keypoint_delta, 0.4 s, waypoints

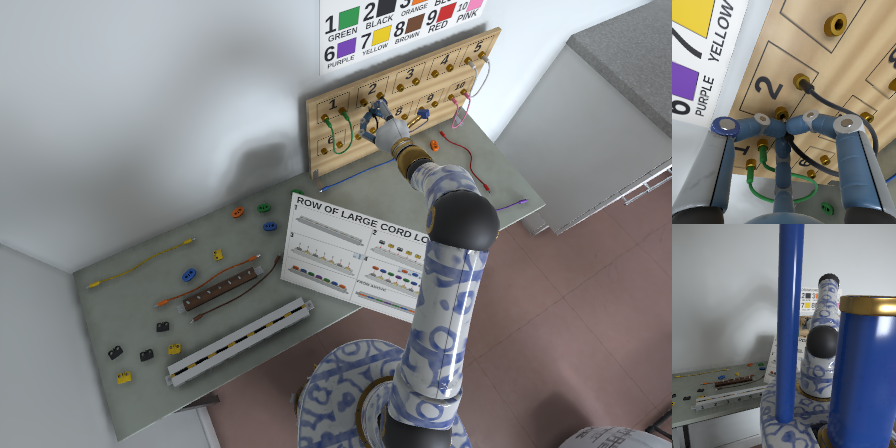R 126 725 656, -41 17 90, 7 98 -16, 5, tips 0 -6 132, 11 5 132, -13 6 132. Base. Camera 1016, 4 91 41, 100 -4 0

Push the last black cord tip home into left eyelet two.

R500504506494502497493491499t500511490i481491483m517489486 B500500500
